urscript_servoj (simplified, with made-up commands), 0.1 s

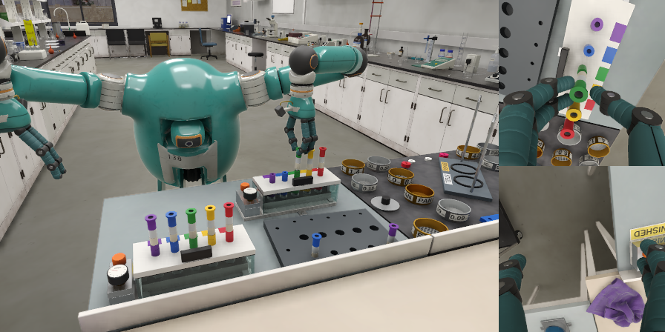R joints 117 76 -66 82 101 -107 -55, 553 -316 237, 1 0 -100, 0 100 0, 126, tips 0 -75 146, 12 74 147, -12 74 147. L joints 115 104 -69 130 -67 94 -104, 369 314 184, 1 2 -100, -92 -38 -1, 17, tips 0 18 145, 12 -16 146, -12 -17 147. Torso joints 389. Camera 1217 45 527, -90 14 -41, 15 99 1
right: servoj([2.0420, 1.3317, -1.1463, 1.4373, 1.7712, -1.8719, -0.9515])
right: rq_move(0)
right: set_thumb([0.000, -0.075, 0.146])
right: set_index([0.012, 0.074, 0.147])
right: set_middle([-0.012, 0.074, 0.147])
left: servoj([2.0014, 1.8193, -1.1962, 2.2629, -1.1763, 1.6468, -1.8158])
left: rq_move(220)
left: set_thumb([0.000, 0.018, 0.145])
left: set_index([0.012, -0.016, 0.146])
left: set_middle([-0.012, -0.017, 0.147])
set_torso([0.389])

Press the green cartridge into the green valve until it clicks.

left: servoj([2.0039, 1.8224, -1.1930, 2.2690, -1.1807, 1.6456, -1.8120])
left: rq_move(217)
left: set_index([0.012, -0.017, 0.146])
left: set_middle([-0.012, -0.018, 0.147])
